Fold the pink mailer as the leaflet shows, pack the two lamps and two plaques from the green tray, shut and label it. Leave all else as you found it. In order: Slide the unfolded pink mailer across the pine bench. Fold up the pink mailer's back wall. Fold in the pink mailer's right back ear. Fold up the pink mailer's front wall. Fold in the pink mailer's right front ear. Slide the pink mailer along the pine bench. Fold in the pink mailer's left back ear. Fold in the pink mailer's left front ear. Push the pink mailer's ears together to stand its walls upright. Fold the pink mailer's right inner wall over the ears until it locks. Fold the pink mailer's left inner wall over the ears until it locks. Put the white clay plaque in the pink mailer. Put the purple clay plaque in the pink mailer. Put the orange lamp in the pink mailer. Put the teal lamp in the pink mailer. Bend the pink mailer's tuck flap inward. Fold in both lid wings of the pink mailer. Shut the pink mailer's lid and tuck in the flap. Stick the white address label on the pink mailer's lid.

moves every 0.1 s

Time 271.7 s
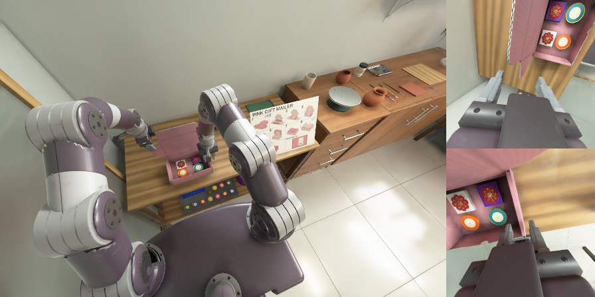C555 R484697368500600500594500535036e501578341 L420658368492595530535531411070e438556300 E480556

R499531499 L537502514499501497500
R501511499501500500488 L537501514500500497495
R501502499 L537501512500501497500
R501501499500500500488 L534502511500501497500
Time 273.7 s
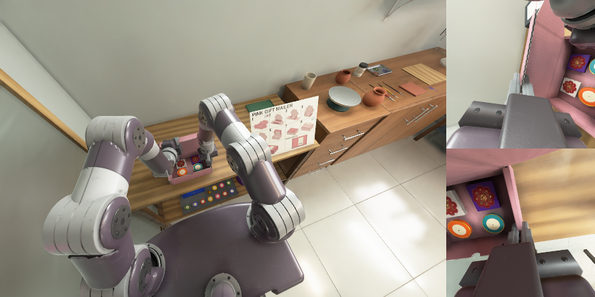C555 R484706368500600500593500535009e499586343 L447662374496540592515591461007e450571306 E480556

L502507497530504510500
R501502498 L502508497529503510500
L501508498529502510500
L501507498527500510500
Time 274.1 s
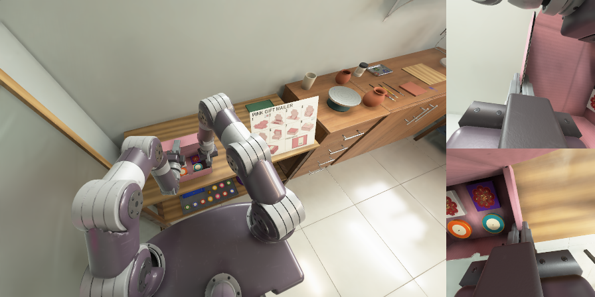C555 R484706368500600501594500535009e499585343 L447664373497495600498600505007e450599313 E480556

L500505497517500506500
R501502498499499500524 L500502498505500502520
L500500499494500498500
R501498497499499500530 L500498500487500496538
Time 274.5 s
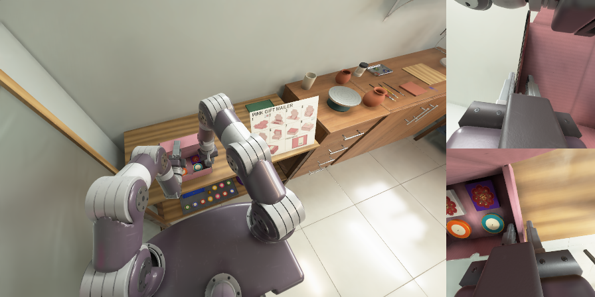C555 R484707368500600500593500536033e499586343 L448665372497484599494598516027e450606313 E480556

R501478495500498500500 L500496500485500495500
R502460489501495500506 L499495498484500494530
R504460476502489501500 L497492494478499492500
R507467464503484502505 L491488488473497491500
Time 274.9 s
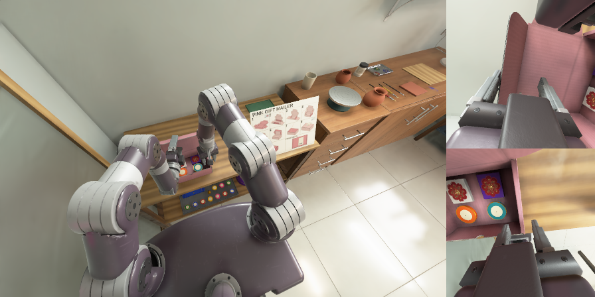C555 R485694362499600501590501544046e501573337 L447663372496511599504599489081e450588310 E480556

R509472467506481502500 L476486482473493492500
R510475479509479503500 L463487478475491493497
R510479497511481504500 L462491483478494490500
R509483511513483504503 L467495489481498487500
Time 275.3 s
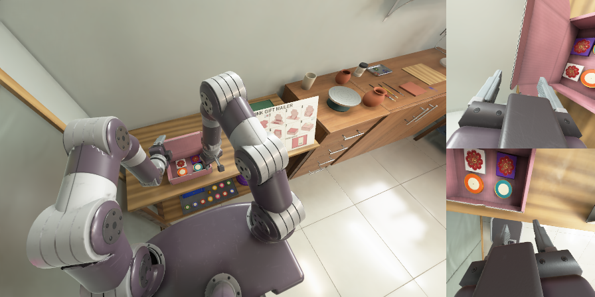C555 R489684354493599511576498565051e505560330 L436659365491543590518589459078e442564300 E480556

R509486516514484503500 L471498493484501485500
R509486517515486502500 L474499495487502483500
R510485516516486501500 L475500497487503482495
R510485518518485500500 L474500498487504481500
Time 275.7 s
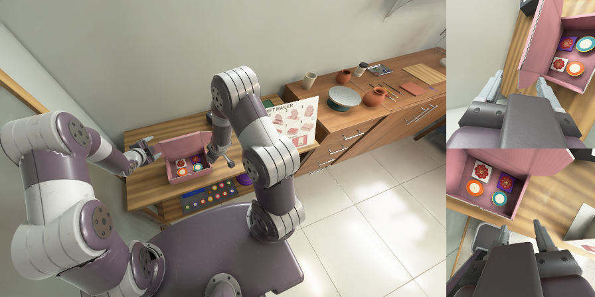C555 R493677362482593532557483581054e512556328 L423658362509564576539568438073e429557294 E480556

R509485518517486499500 L475501497488504482500
R506491510510491499503 L485502497492503489500
L496501498497501496500
R502499499501500500500
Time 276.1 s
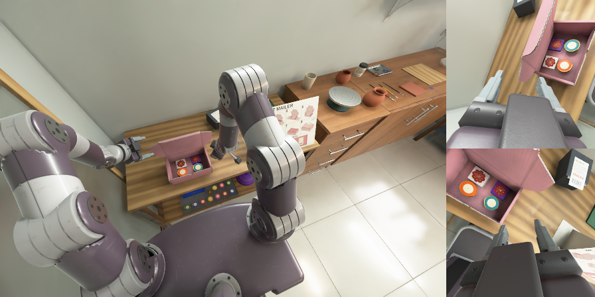C555 R495673367477587543545470584057e516555328 L416659361524570568547553429073e420558294 E480556

L503498499500500500500
hold
L501499499500500500497
R502495505505496499500 L495501501496502494500
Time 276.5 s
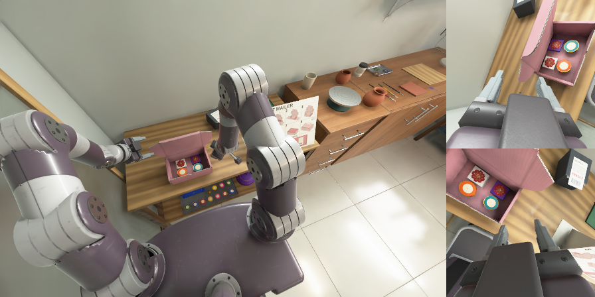C555 R495673367477587544545469584057e515555328 L416659361524570568547552429070e420557294 E480556

R507488513514490497503 L487504502490505486495
R510484519519487495500 L484509504484508483500
R510483522520486494500e529517455 L487515507481510485496e485516509
R504488521513485497500e541533427 L493518509480511488500e483540523
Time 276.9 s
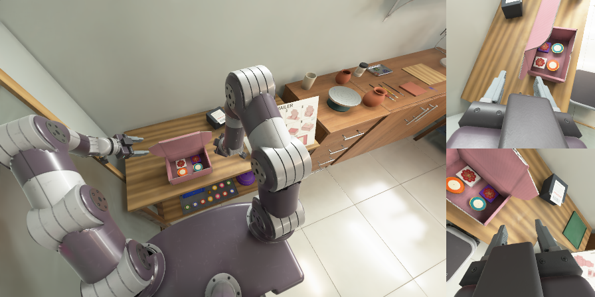C555 R498667374474577558529449581060e520556325 L410663363546575548547525416061e411566299 E480556

R500494520503482500500e533526459 L499518509482511490500e489549524
R498499521495479501500 L500516508484510493500
R496503519487482503500 L501510505491505497500
R489506519483483506500 L500504503497501499500
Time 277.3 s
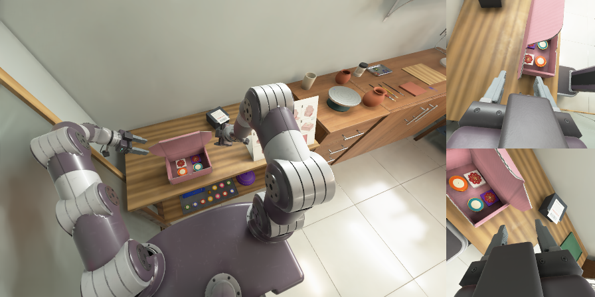C555 R495666384457578545508454588060e528560325 L409670366559577524537500407061e407584308 E480556

R489506517482482506500
R490502515482481506500
R491501514482481506500
R491502515482482506500
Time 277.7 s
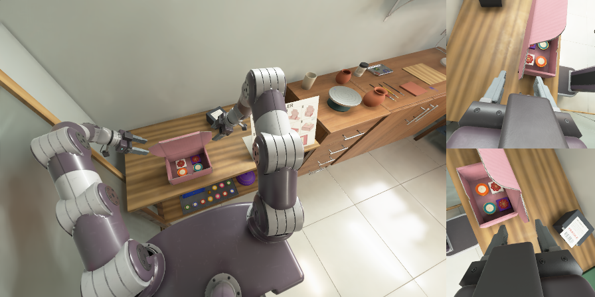C555 R490668390443582508485480597060e530566343 L409670366560577524537500407061e407584307 E480556

R491503516482482505500
R493503515484483505500
R496501508490489503500
hold
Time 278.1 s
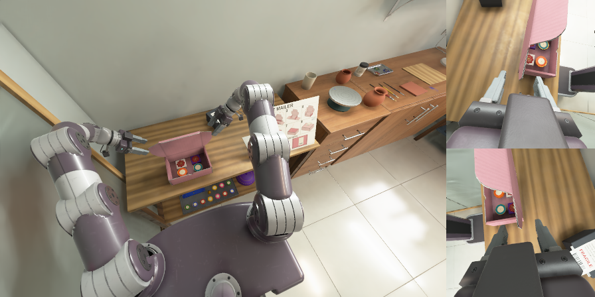C555 R488669396441577476463501593060e530585353 L409670366560577524537500407061e407584306 E480556

hold
R500499498
hold
hold
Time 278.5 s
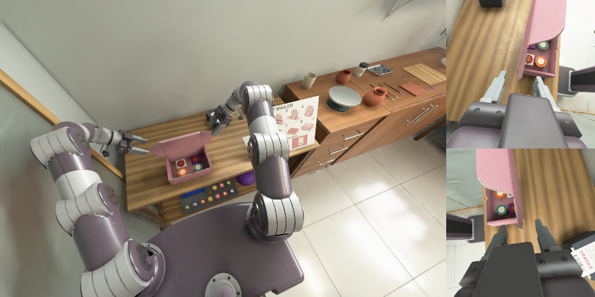C555 R487669397441577476463500593060e530585354 L409670366560577524537500407061e407584307 E480556

L501500500
R500499499
hold
L500499498
hold
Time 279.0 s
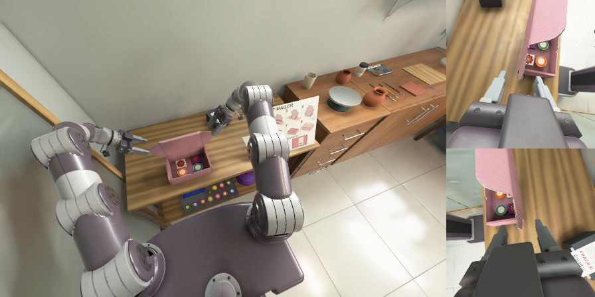C555 R487669397441577476463500593060e530585354 L409670366560577524537500407061e407584307 E480556

hold
R496508492502506503485 L510508499503497499485
R491517486503512506476 L518517499506494498476
R488519487502509504500 L519519500505495499500
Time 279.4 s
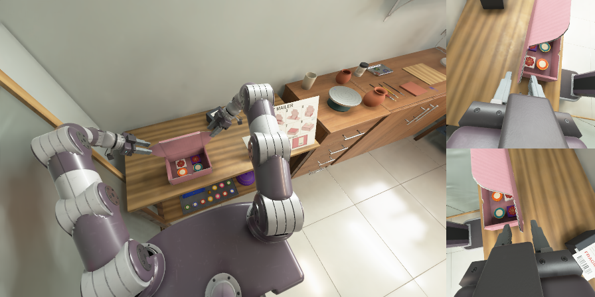C555 R485673394435574483471497596036e530583353 L413674366560575530541503409037e408583307 E480556

R487517492501503501494 L516517504502498500494
R490512496 L510512504
R495505499500500500470 L505505502500500500470
R499500499
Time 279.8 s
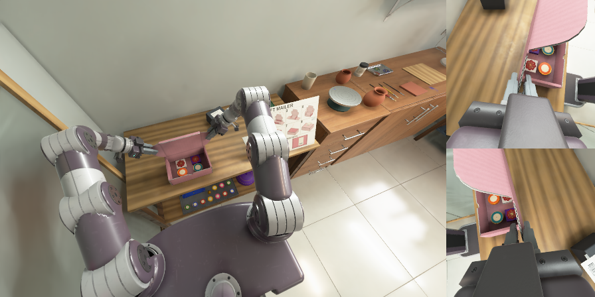C555 R481678392434574485474496596016e528586353 L417679368559574532542505410016e410586309 E480556

R500499498
hold
R500499498500502500500 L501499499500498500500
R500499495501512501500 L503500496502488500500
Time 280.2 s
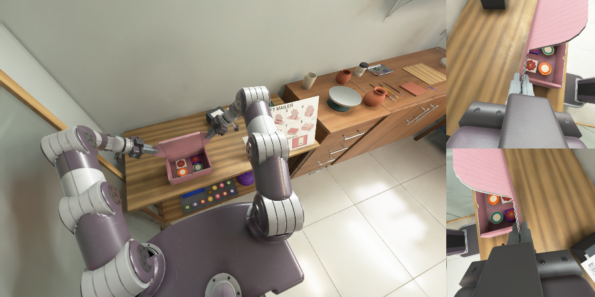C555 R481678392434574486474496597006e528585353 L418679368559574532543505410006e410586309 E480556

R500499492502522502500 L505500493503478500500
R500500488502526503500 L507500490503474499500
R500500488502527503500 L508501490503473499500
R499501488502527503500 L508501491503473499500
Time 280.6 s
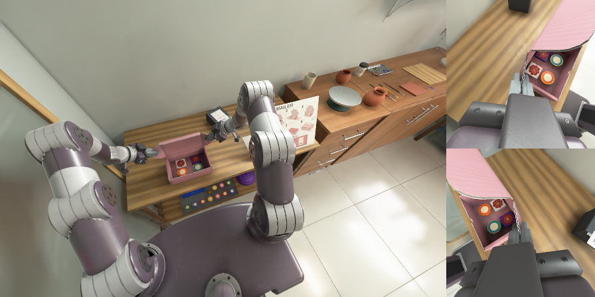C555 R481679389430570514512492599006e528577348 L419679365543571556573508432006e412576306 E480556

R498501489501527503500 L509502491503473498500
R497501489501526503500 L510502492503474498500
R497501489502526503500 L510502493504474498500
R496502490502526504500 L510502494504474498500
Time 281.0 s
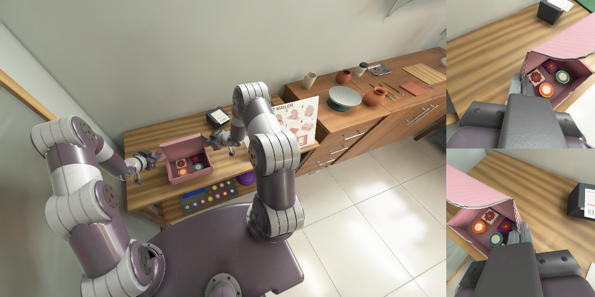C555 R481679385438566543551492586006e522575342 L422680362519566573595508468006e418574307 E480556

R496502491501526504500 L509502495503474498500
R495501492501526504500 L509502497504474497500
R495501492501526504500 L509503498504474497500
R495501493501526505500 L509503498504474497500
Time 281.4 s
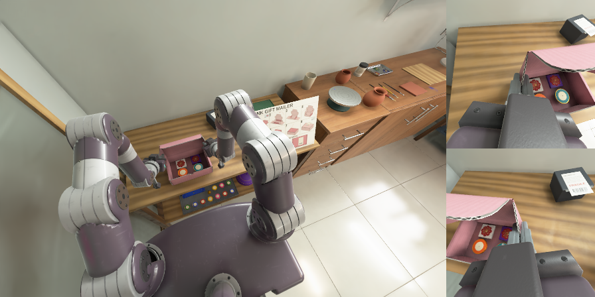C555 R479680382456560566581496558006e509577335 L426680361490561579599505509006e432576313 E480556

R495501493501526505500 L509503499504473496500
R495501494501526506500 L509503499504473495500
R495503494502524507500 L508504498506476496500
R499510489510514508500 L508511491513486499500
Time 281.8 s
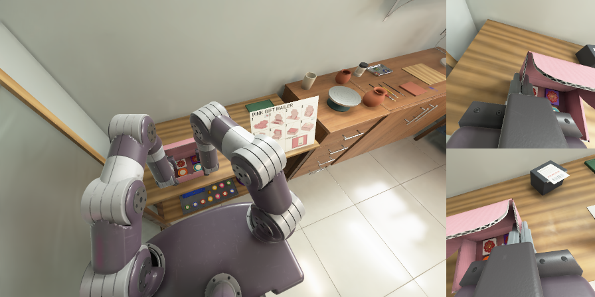C555 R477681380479555581597503524007e495581326 L429681361463555575589497546006e451580318 E480556

R505518483518503509500 L507519484519496504500
R507524482521496507500 L505526482521503507500
R507525485519494505500 L504527485518506508500
R504517491512496503500 L502520490510505504500
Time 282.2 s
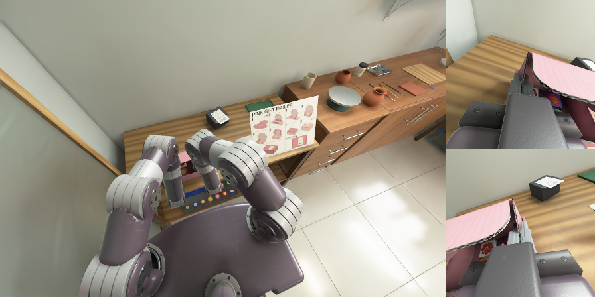C555 R479689373472526593596508527006e489607324 L431689355459525588590493544007e457609322 E480556

R502507496 Le496516503
hold
L499503498498500498500
R500500500499500499500
